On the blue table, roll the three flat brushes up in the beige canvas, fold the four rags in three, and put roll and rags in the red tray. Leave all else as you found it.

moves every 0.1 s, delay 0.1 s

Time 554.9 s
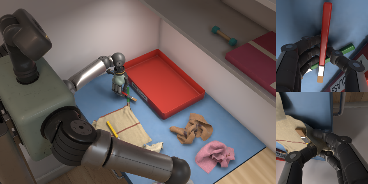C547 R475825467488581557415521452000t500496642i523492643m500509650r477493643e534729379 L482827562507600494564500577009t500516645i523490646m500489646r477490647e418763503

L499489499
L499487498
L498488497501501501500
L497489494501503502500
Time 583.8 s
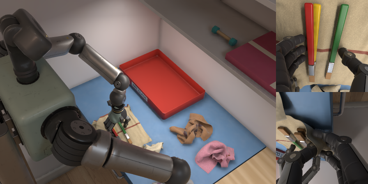C547 R475825466488581557415521452000t500496642i523492643m500509650r477493643e534729379 L478827496496600498588504547065t500542645i523459646m500460647r477459647e430724540

hold
hold
hold
L499500500
Lt500498500i500502500m500502500r500502500
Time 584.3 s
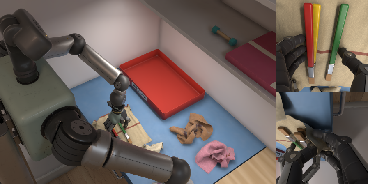C547 R475825466488581557415521452000t500496642i523492643m500509650r477493643e534729379 L478828496496600498588504547065t500542645i523459646m500460647r477459647e430724540

L498499499t500495500i500505500m500505500r500505500
L496499498t500492500i500509500m500509500r500509500
L495499498t500489500i500511500m500511500r500511500
L495500498t500499500i500501500m500501500r500501500
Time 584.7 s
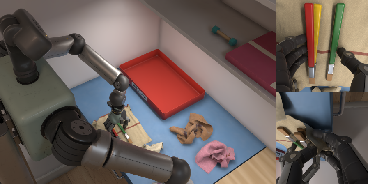C547 R475825466488581557415521452000t500496642i523492643m500509650r477493643e534729379 L478828496496600498588504547057t500539645i523464646m500464647r477464647e430724540

L496500498t500495499i500502500m500502500r500502500
L496499497t500498500i500501500m500502500r500502500
L495499497t500495500i500505500m500505500r500505500
L495499498t500495500i500505500m500505500r500505500
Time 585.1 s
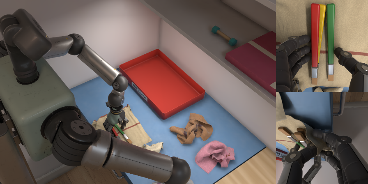C547 R475825466488581557415521452000t500496642i523492643m500509650r477493643e534729379 L476828495496600498588504547046t500533645i523469646m500469647r477469647e429725540

L496500498t500498500i500501500m500501500r500501500
L496500498t500495499i500502500m500503499r500503499
Lt500499500i500501500m500501500r500501500
Lt500496499i500502500m500502500r500502500
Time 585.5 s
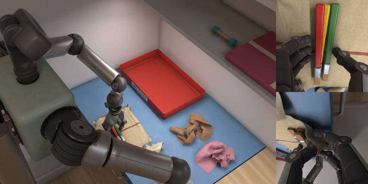C547 R475825466488581557415521452000t500496642i523492643m500509650r477493643e534729379 L475828494496600498588504547038t500529645i523472646m500473646r477473646e428725540

Lt500496499i500502500m500502500r500502500
Lt500499500i500501500m500499500r500501500
Lm500499500r500499500
Lr500499500
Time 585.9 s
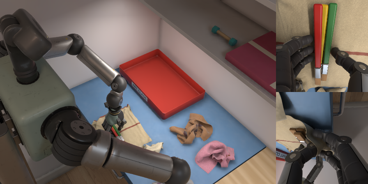C547 R475825466488581557415521452000t500496642i523492643m500509650r477493643e534729379 L475828494496600498588504547035t500527644i523474646m500474647r477474647e428725540

Lt500501500
hold
Lt500499500i500501500m500502500r500502500
L500499500t500496500i500505500m500505500r500505500
L501499501
L501499501t500496500i500505500m500505500r500505500
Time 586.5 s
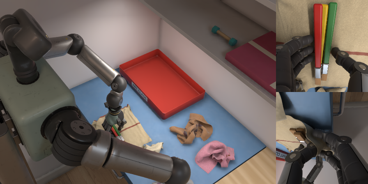C547 R475825466488581557415521452000t500496642i523492643m500509650r477493643e534729379 L475828494496600498588504547032t500526645i523476646m500476647r477476647e428725540

L501499501t500496500i500504500m500504500r500504500
L501499501t500498500i500501500m500501500r500501500
L501499500t500497500i500501500m500501500r500501500
L501499500t500497499m500502499r500502499
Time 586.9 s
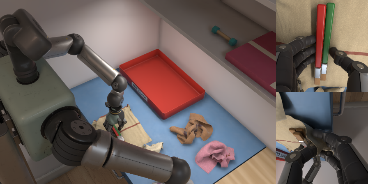C547 R475825466488581557415521452000t500496642i523492643m500509650r477493643e534729379 L476828495496600498588504547026t500523645i523480646m500480647r477480647e429725540

hold
Li500502499
Lr500502500
Lm500501500
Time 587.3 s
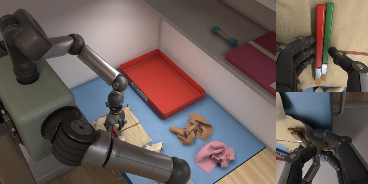C547 R475825466488581557415521452000t500496642i523492643m500509650r477493643e534729379 L476828495496600498588504547024t500522644i523480646m500480646r477480646e429725540

Li500501500
hold
hold
hold
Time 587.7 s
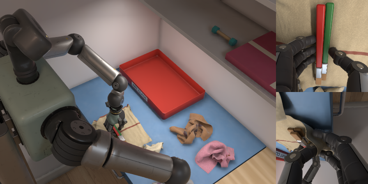C547 R475825466488581557415521452000t500496642i523492643m500509650r477493643e534729379 L476827495496600498588504547024t500522644i523480646m500480646r477481647e429725540

Lt500499500r500501500
Lt500501500i500499500m500499500r500499500
hold
Lt500501500r500499500
Lt500501500i500498500m500498500r500499500
Lt500503500i500497500m500497500r500497500
Lt500506500i500494500m500494500r500494500
Lt500505500r500494500
Lm500496500
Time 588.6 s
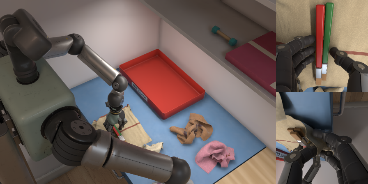C547 R475825466488581557415521452000t500496642i523492643m500509650r477493643e534729379 L476828495496600498588504547033t500526645i523475646m500475646r477476647e429725540

Li500498500
hold
hold
L499497500
L499493500
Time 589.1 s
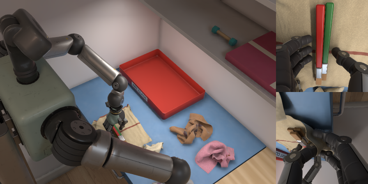C547 R475825466488581557415521452000t500496642i523492643m500509650r477493643e534729379 L476827495496600498588504547038t500529645i523473646m500473646r477473647e429725540

L499489500
L499487499
L500486499e504490503
L500486499e505487503
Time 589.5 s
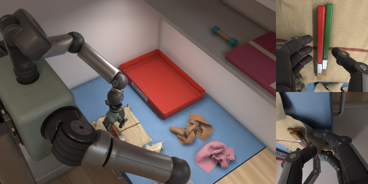C547 R475825466488581557415521452000t500496642i523492643m500509650r477493643e534729379 L476822495496600498588504547038t500529645i523473646m500473646r477473647e429722542

L499488499e505487503
L499492500e505490502
L499496500e503494501
hold
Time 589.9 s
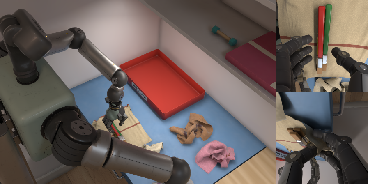C547 R475825466488581557415521452000t500496642i523492643m500509650r477493643e534729379 L476819495496600498588504547038t500529645i523473646m500473646r477473647e431717543

hold
hold
L497498501500497500500t500502500i500498500m500498500r500498500
L495497502500493500500t500504500i500496500m500496500r500496500
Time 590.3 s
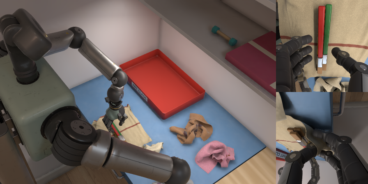C547 R475825466488581557415521452000t500496642i523492643m500509650r477493643e534729379 L476819495496600498587504548039t500529645i523472646m500472646r477472647e430717543

L492496504500489499500
L489496505501486499500i500498500m500498500
L489496505501484499500
L489496505501484500500e492495507
